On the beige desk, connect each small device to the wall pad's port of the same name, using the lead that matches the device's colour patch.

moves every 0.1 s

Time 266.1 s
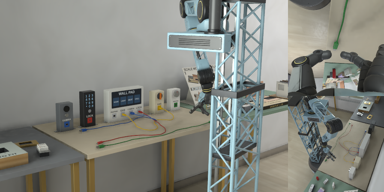C511 R605649842520593532426493567026t500475658i530625657m500523660r470625657e573488879

R500508502
R500509502500501500500
R500509502
R499507501
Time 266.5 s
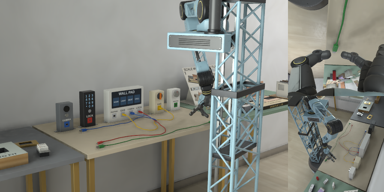C511 R605653843520593532426493567028t500473658i530625657m500525660r470625657e573491879

R499506500
R500509500
R500513500
R500511500
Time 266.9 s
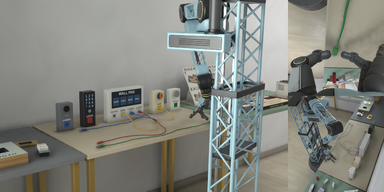C511 R605658843520593532426493567028t500473658i530625657m500525660r470625657e572495879

R500508500
hold
hold
hold
R500501499t500506500m500496500
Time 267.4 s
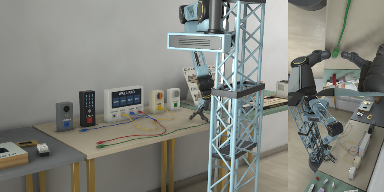C511 R605659843520593532426493567028t500473658i530625657m500525660r470625657e572497879

R500503500t500507500m500495500
R500504500m500495500
Rt500504500m500495500
Rm500495500
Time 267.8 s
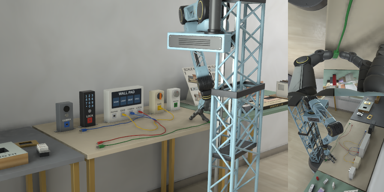C511 R605660843521593532426493567016t500480658i530625657m500519660r470625657e572498879

Rt500502500m500495500
Rt500499500m500498499
Rt500502498i500497503m500493496r500495504
Rt500505496i500493506m500488493r500493506
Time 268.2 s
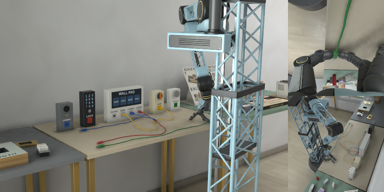C511 R605660843521593532426493567012t500480657i530624658m500515659r470622659e572498879

R500502500t500507496i500492506m500487493r500493506
Rt500508497i500492506m500488494r500492506
Ri500492506r500492506
Rt500508497i500492506r500492505
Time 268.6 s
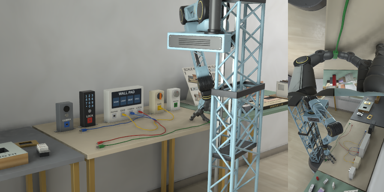C511 R605660843520593532426492567011t500481657i530620661m500514659r470613666e573498879

Rr500492505
Ri500492506r500492505
R500500500t500514493m500479488r500492505
R500497500t500521487m500469478r500492504
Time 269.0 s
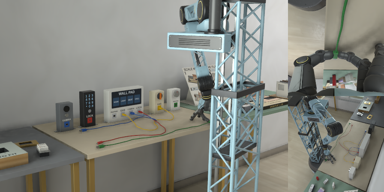C511 R605660843519593532427492567010t500481657i530618663m500515659r470603672e573498879

R501492500499499498500t500522486i500492506m500467476r500493504
R500487501499497498500t500522486i500492505m500466476r500494503
R497480506500492499500t500521487i500492505m500468478r500495502
R494473514500486499500t500518489i500492505m500472482r500494503
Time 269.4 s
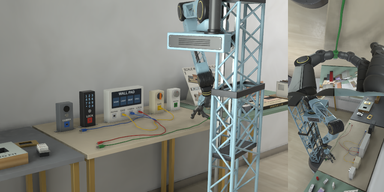C511 R604653845518593533421493561009t500482657i530608669m500514659r470595676e570493879

R491473521500483499500t500515491i500492505m500476485r500492503e484468496
R487481526500482499500t500514492i500492505m500478487r500495502e485471496
R486488530500482499500t500516490i500491504m500475484r500499500e485478495
R485491532500482499500t500518489i500494503m500471481r500503499e486480495
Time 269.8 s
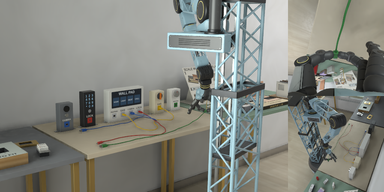C511 R599645857510592537407495537009t500482657i530597675m500515659r470590678e563481877

R486493530500482499500t500520487i500496502m500469478
R486495529500482500500t500522485i500498501m500466475r500503499
R487497528500482500500
R488498527500482499500
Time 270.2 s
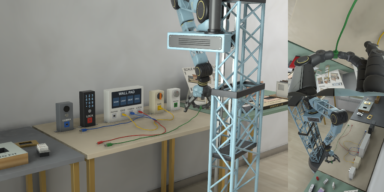C511 R592643869500592538401496511009t500482657i530594677m500514659r470593677e559474875

R488500525500482499500
R488500525501482500500
R488500525500482500500
R488500526500482499500
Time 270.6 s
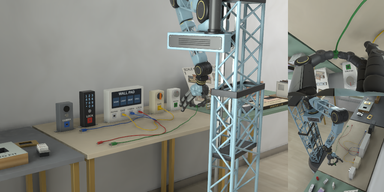C511 R587643880491592537401497483009t500482657i530594677m500514659r470594677e557472874

R487500527500482499500e502494499
R487500527500482500500e508494501
R488501527500482500500e507495501
R487502528500483500500e505497501
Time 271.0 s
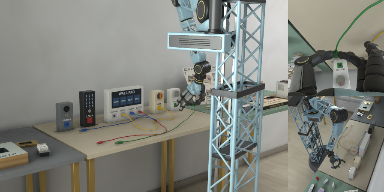C511 R581644892483593534410498457009t500482657i530594677m500514659r470594677e558470874

R485503529500482499500e506499501
R485503530500482499500e509499502
R485507530500482500500e509504503
R483513532500483500500e509512504
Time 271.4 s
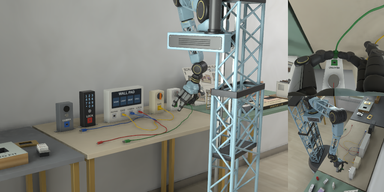C511 R574646904475593528424499435009t500482657i530594677m500514659r470594677e561470875

R483517528500485500500
R486517521500490500500
R492512512500495500500
R497506504t500521486m500468477
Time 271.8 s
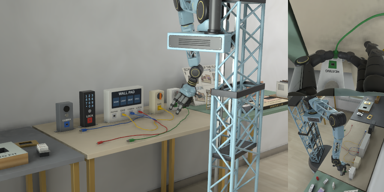C511 R569652912472593524434500425009t500482657i530594677m500514659r470594677e563477876

Rt500519488i500499500m500470480
Rt500516490i500495502m500475484r500496502
Rt500513493i500494502m500480489r500494502
Rt500510494i500497501m500483491r500497501
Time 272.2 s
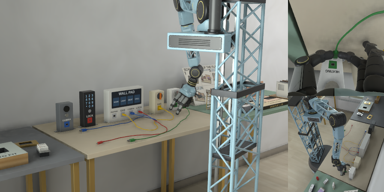C511 R569652912472593524433500425009t500482657i530589678m500515660r470589678e563477877

Ri500501499r500501499
R496498506500500501500t500511494i500504499r500504499
R489496515500499503500
R488496518499499503500i500503499r500503499
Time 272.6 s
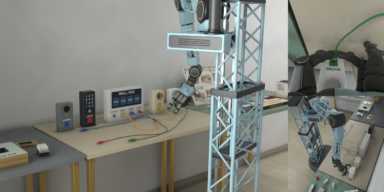C511 R566651916470592524434498425010t500482657i530593677m500515660r470593677e565477877

R490498514499500502500
R494499509
R495499505
R496500504
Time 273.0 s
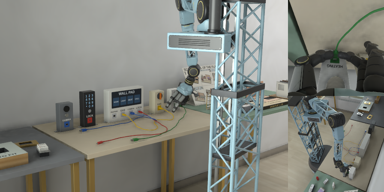C511 R564651920469592523434496425010t500482657i530594677m500515660r470594677e566477877

R496500504
R496500505
R495500505t500513492m500480488
R495500505t500515491m500476486
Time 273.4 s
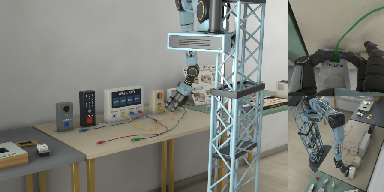C511 R563651921469592523434497425010t500482657i530594677m500515660r470594677e566477877

Rt500518489m500473483
Rt500519488m500470480
Rt500521486m500467477
Rt500522485m500466475
hold
Rt500520487m500468478
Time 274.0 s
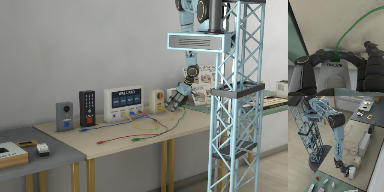C511 R563651921469592523434497425009t500482657i530594677m500515659r470594677e566477877

R498500501t500510495m500484492
R499500501t500499500m500499500
R499500501m500500501
R500500501t500499500m500499500
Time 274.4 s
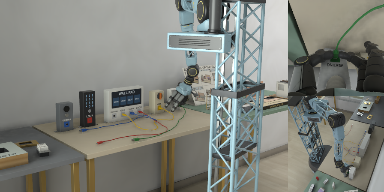C511 R562651921469592523434497425013t500481657i530594677m500516661r470594677e566477877

R500500500t500499500m500500499
Rt500498500m500501499
R503500497498502501500t500496500m500502499
R508501493496504503500t500496500m500502499
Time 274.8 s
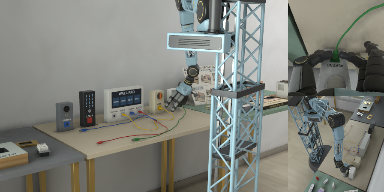C511 R563651920468592522432494427017t500478657i530594677m500518660r470594677e566477877

R510502491495505504500t500498500
R509503492494505504500t500501500
R506502495496504503500t500501500i500511494m500501500r500511494
Ri500517491r500519490
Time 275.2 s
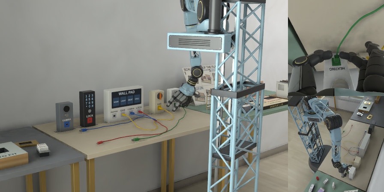C511 R567652917465592519428487432019t500478657i530600674m500520659r470600674e573478878

R500500498t500500501i500517490r500523486
Ri500516489r500516489
Ri500516488m500500501r500512490
R499500499t500504500m500497500r500508493
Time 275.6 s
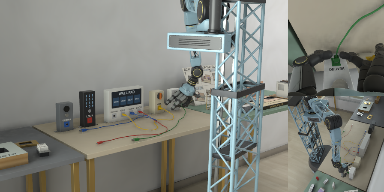C511 R567652917465592519428487432019t500478658i530622660m500520660r470622660e573478878

R498500498t500505500m500495500
R497500498t500505500m500495500
Rt500504500m500495500
R499500499t500503500m500495500
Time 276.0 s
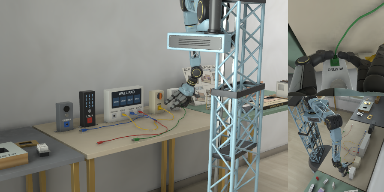C511 R566652916465592519428487432008t500483658i530625657m500514660r470625657e573478878

Rt500503500m500495500
Rt500504500m500495500
Rt500504500m500495500
R498500500t500505500m500495500
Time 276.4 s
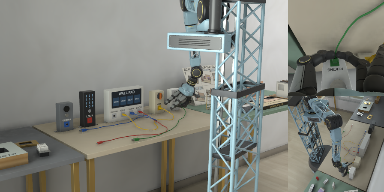C511 R566652916465592519428487432000t500486659i530625657m500509661r470625657e573478878

R497500500t500501499m500498499
R496499502t500504497i500498502m500494496r500497502
R494499505i500497503r500495504
R493499507i500497503m500494497r500495504
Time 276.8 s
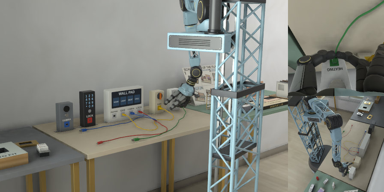C511 R565652916465592519428487432000t500487658i530623659m500509660r470621660e572478878

R491499509t500504498i500497502m500493497r500496503e500500500
R490499510i500498502m500492497r500497503
R489499511t500505498i500499501r500497502
R488498511m500491496r500497502
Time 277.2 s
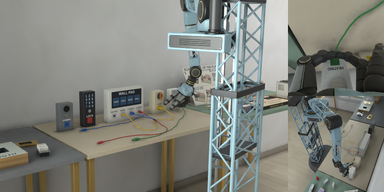C511 R564652918465592519428487432000t500487657i530619662m500509660r470617663e573478878

R488498509
Rt500506497m500490495r500499501
hold
R490499508t500507497i500499501m500488494r500498501
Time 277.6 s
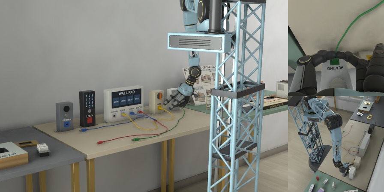C511 R564652918466592519427487433000t500487657i530620662m500509660r470615664e572478878

R494499505t500504498i500499500m500492496r500501500
R498500502t500496500i500502498m500502499r500505496
R500500500t500489502i500505496m500512500r500509493
R501500499t500487502i500510492m500515501
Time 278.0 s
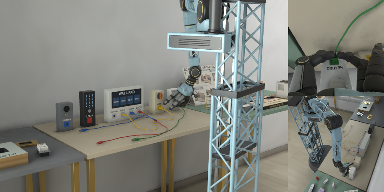C511 R564652918465592519428486432010t500482657i530619662m500515659r470621660e572477878

R503494496500498500500t500487502i500508493r500505496
R506486491500497500500t500490501i500504497r500502498
R506479480500494500500t500497500m500502500
R501476467500490500500t500501500
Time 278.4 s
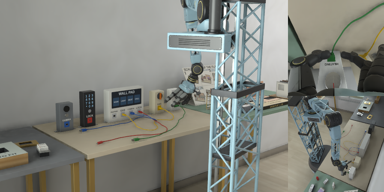C511 R566645911464592517433487427029t500472658i530624657m500524660r470624657e573472877

R493481458500489500500t500502500
R484491454500489500500
R479498453500490500500
R478500453500490500500e480497496
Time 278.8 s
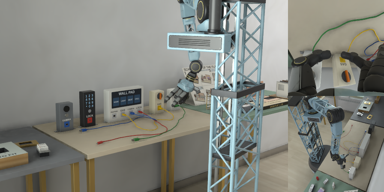C511 R559642892462592512445488417027t500474658i530625657m500524660r470625657e566465875

R478500454500490500500
R479500454500491500500
R479501454500491500500
R479501454500490500500
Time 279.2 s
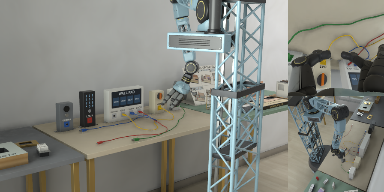C511 R550642872461592507457488410027t500474658i530625657m500524660r470625657e555466872

R478500454500490500500
R478500453500489500500
R478500453500489500500
R479500454500489500500e468507488
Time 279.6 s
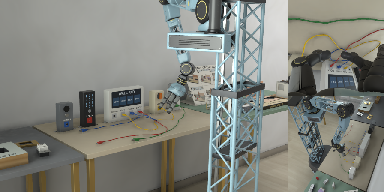C511 R540642852460592501472489405027t500474658i530625657m500524660r470625657e540468868

R479500454500489500500e467507486
R479500455500488500500e466508484
R478501454501488500500e462509481
R478500454501488500500
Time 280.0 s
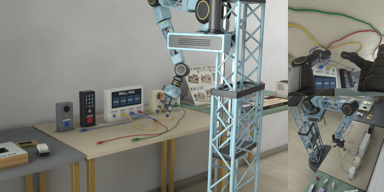C511 R531642832461592495489490401027t500474658i530625657m500524660r470625657e524471860

R479500454500489500500
R479500455500489500500
R479501454500488500500
R478501454500488500500
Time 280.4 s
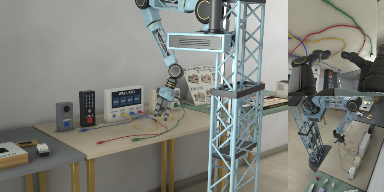C511 R522643812462592489507491401027t500474658i530625657m500524660r470625657e507475849

R479500453500489500500e464507467
R479500454501489500500e466506465
R479500455501489500500
R479500454500490500500
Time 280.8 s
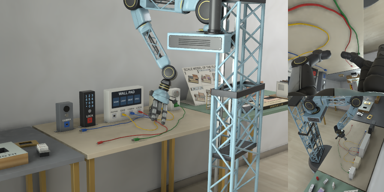C511 R512643792465592484523492403027t500474658i530625657m500524660r470625657e491478833

R478500454500490500500
R478501455500490500500
R478501454500490500500e474499456
R479501454501490500500e476498455
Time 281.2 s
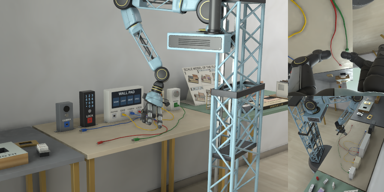C511 R503643771468592479537492407027t500474658i530625657m500524660r470625657e478478813

R479503455501489500500
R479507456500488500500
R484511464500489500500
R490513476500491500500
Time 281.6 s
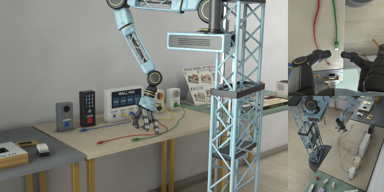C511 R495647754471593475552493415027t500474658i530625657m500524660r470625657e469479794

R495510488500494500500
hold
hold
hold
